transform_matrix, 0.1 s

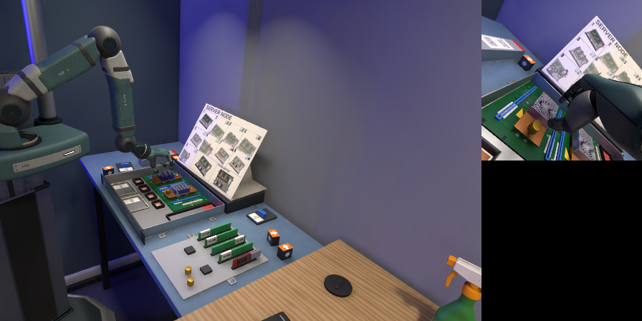R 199 489 919, 9 29 -95, 29 91 31, 24, tips 15 19 124, 15 74 125, 6 43 74. Base. Camera 1090 -450 1548, -45 80 -40, 85 52 9
matrix: -0.953 0.286 0.095 0.199 0.302 0.907 0.294 0.489 -0.002 0.309 -0.951 0.919; gripper: 0.024; thumb: 0.015 0.019 0.124; index: 0.015 0.074 0.125; middle: 0.006 0.043 0.074
base: 0.000 0.000 0.000

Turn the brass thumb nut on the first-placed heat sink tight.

matrix: -0.949 0.298 0.099 0.202 0.314 0.903 0.293 0.476 -0.002 0.309 -0.951 0.911; gripper: 0.025; thumb: 0.015 0.019 0.125
